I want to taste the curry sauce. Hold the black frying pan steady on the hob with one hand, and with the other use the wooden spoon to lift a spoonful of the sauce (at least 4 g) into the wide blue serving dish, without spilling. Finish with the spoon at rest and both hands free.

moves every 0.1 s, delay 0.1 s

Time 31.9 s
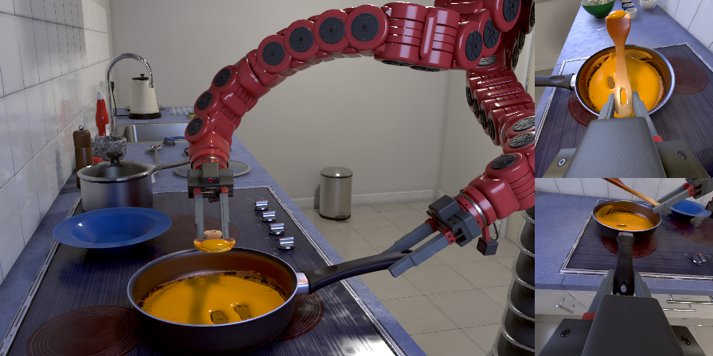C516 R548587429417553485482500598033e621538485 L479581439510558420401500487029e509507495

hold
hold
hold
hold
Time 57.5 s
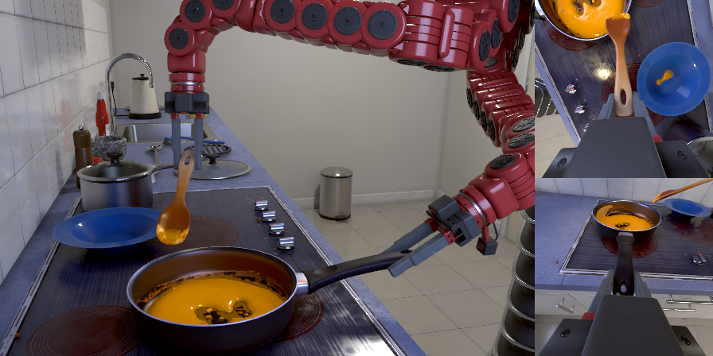C516 R548587429417553485482500598033e622539486 L464561480501598481400500495029e512489482

L515500464499482500500
L511499474499487500500
L507498486
hold
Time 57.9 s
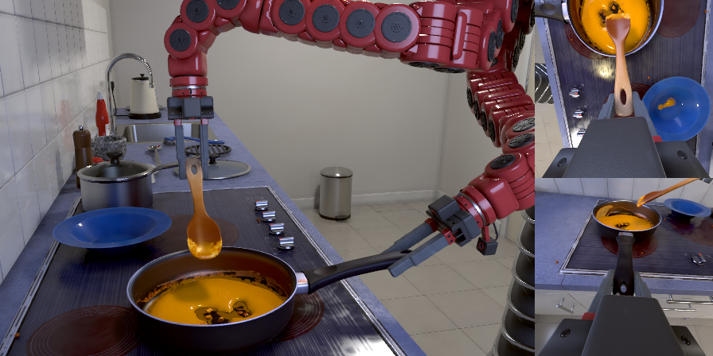C516 R548587429417553485482500598033e622539486 L468562467505598481403500474029e514490476

hold
L501498501500500500500
hold
hold
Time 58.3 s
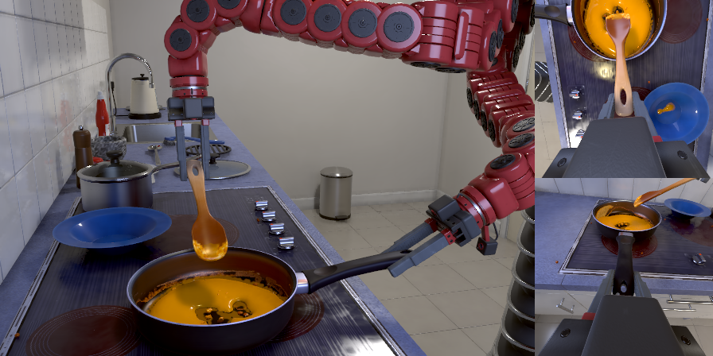C516 R548587429417553485482500598033e622539486 L468561467505598481404500473029e514489476

hold
hold
hold
hold
